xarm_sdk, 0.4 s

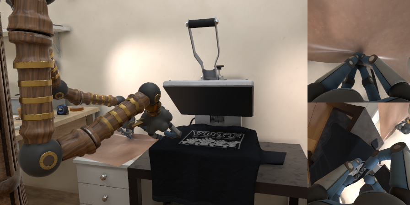R 540 26 885, 39 54 -75, 65 41 64, 14, tips 0 0 179, 34 0 132, 0 34 133, -35 0 132. L 652 730 703, 33 33 -88, -94 6 -33, 1, tips 0 12 182, 11 5 184, 4 -8 183, -7 -2 182. Camera 38 -1014 1222, 41 90 -16, 91 -42 -4
right.set_servo_cartesian([540.4, 26.1, 885.0, 139.4, -10.9, 131.8])
right.set_gripper_position(63)
right.move_thumb(0.0, 0.0, 179.0)
right.move_index(34.3, -0.2, 132.0)
right.move_middle(-0.1, 34.1, 132.6)
right.move_ring(-34.5, 0.2, 132.1)
left.set_servo_cartesian([651.8, 729.8, 703.1, -159.6, 19.2, -86.5])
left.set_gripper_position(2)
left.move_thumb(0.0, 11.7, 182.0)
left.move_index(11.1, 5.2, 184.0)
left.move_middle(4.1, -8.5, 182.8)
left.move_ring(-7.2, -1.8, 182.4)

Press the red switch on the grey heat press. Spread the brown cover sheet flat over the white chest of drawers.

right.set_servo_cartesian([497.8, 116.5, 863.3, 138.8, -8.9, 137.1])
right.set_gripper_position(64)
right.move_index(33.9, 0.1, 132.2)
right.move_middle(0.0, 34.6, 133.1)
right.move_ring(-33.8, 0.1, 131.8)
left.set_servo_cartesian([652.0, 729.8, 703.0, -159.6, 19.3, -86.5])
left.set_gripper_position(0)
left.move_thumb(0.0, -14.4, 165.5)
left.move_index(-28.5, 0.0, 159.9)
left.move_middle(-0.3, 28.7, 160.2)
left.move_ring(28.1, 0.4, 160.3)
